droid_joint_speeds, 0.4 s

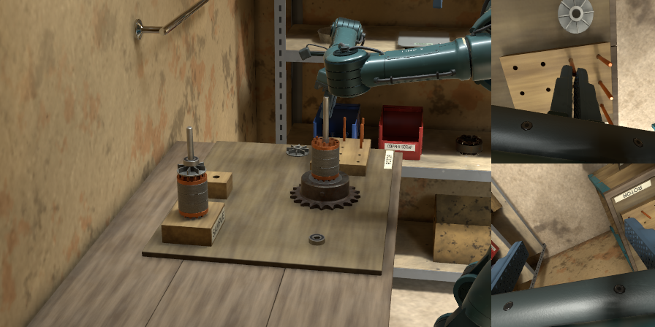R joints 148 54 -108 124 -47 97 -113, 290 -202 1194, 0 0 -100, 0 100 0, 110. L joints 80 20 -85 93 -111 87 68, 500 31 946, 23 -2 -97, -9 -100 0, 4. Torso joints 412. Base. Camera -180 1789 1579, 42 -82 -38, -89 -45 -2

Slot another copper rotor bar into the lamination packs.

[0.00, -0.01, 0.00, 0.00, 0.00, 0.00, 0.00, 0.00, 0.30, 0.13, 0.24, 0.16, 0.32, 0.33, -0.02, 1.00, 0.000, 0.000, 0.000, 0.000]
